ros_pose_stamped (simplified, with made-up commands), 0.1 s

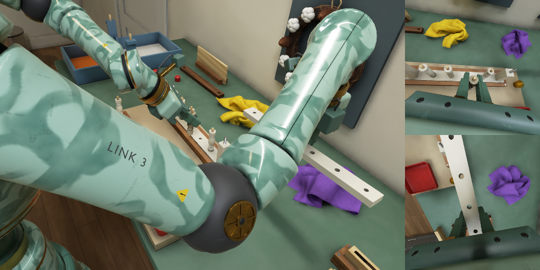R 492 -333 203, 0 2 -100, 98 -20 0, 27. L 478 -61 127, 64 -25 -72, -36 -93 0, 16. Base. Camera 73 -492 561, 55 54 -63, 73 -68 5
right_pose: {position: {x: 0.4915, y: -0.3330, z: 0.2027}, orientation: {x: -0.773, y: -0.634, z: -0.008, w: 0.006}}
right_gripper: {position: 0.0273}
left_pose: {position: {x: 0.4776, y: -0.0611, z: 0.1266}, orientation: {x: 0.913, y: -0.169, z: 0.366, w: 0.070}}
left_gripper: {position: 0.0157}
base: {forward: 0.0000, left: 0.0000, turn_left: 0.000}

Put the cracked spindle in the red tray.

right_pose: {position: {x: 0.4914, y: -0.3332, z: 0.2030}, orientation: {x: -0.773, y: -0.634, z: -0.008, w: 0.006}}
right_gripper: {position: 0.0171}
left_pose: {position: {x: 0.4365, y: -0.0636, z: 0.1315}, orientation: {x: 0.951, y: -0.122, z: 0.282, w: 0.036}}
left_gripper: {position: 0.0003}
base: {forward: 0.0000, left: 0.0001, turn_left: 0.000}
